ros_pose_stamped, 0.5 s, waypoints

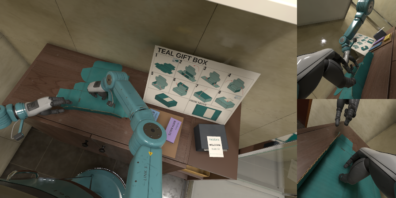R 520 74 17, 1 -1 -100, 2 100 -1, 13, tips 15 27 124, 15 66 126, 7 43 74. L 405 166 86, 45 -47 -76, -53 55 -65, 28, tips 15 -17 124, 15 -77 125, 6 -43 74. Base. Camera 211 -199 797, 43 5 -90, 28 -96 8
right_pose: {position: {x: 0.5202, y: 0.0739, z: 0.0173}, orientation: {x: 0.011, y: 1.000, z: -0.003, w: 0.004}}
right_gripper: {position: 0.0126}
right_thumb: {thumb_x: 0.0151, thumb_y: 0.0270, thumb_z: 0.1244}
right_index: {index_x: 0.0153, index_y: 0.0658, index_z: 0.1260}
right_middle: {middle_x: 0.0066, middle_y: 0.0434, middle_z: 0.0744}
left_pose: {position: {x: 0.4047, y: 0.1661, z: 0.0864}, orientation: {x: -0.350, y: 0.870, z: -0.323, w: 0.127}}
left_gripper: {position: 0.0282}
left_thumb: {thumb_x: 0.0150, thumb_y: -0.0170, thumb_z: 0.1241}
left_index: {index_x: 0.0153, index_y: -0.0769, index_z: 0.1252}
left_middle: {middle_x: 0.0059, middle_y: -0.0435, middle_z: 0.0745}
base: {forward: 0.0000, left: 0.0000, turn_left: 0.000}

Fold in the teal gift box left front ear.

right_pose: {position: {x: 0.5170, y: 0.0687, z: 0.0029}, orientation: {x: 0.010, y: 1.000, z: -0.016, w: -0.001}}
right_gripper: {position: 0.0139}
right_thumb: {thumb_x: 0.0153, thumb_y: 0.0266, thumb_z: 0.1245}
right_index: {index_x: 0.0156, index_y: 0.0684, index_z: 0.1265}
right_middle: {middle_x: 0.0065, middle_y: 0.0435, middle_z: 0.0740}
left_pose: {position: {x: 0.4303, y: 0.1765, z: 0.0445}, orientation: {x: -0.285, y: 0.890, z: -0.341, w: 0.107}}
left_thumb: {thumb_x: 0.0152, thumb_y: -0.0166, thumb_z: 0.1241}
left_middle: {middle_x: 0.0060, middle_y: -0.0435, middle_z: 0.0741}
base: {forward: -0.0001, left: 0.0000, turn_left: 0.000}
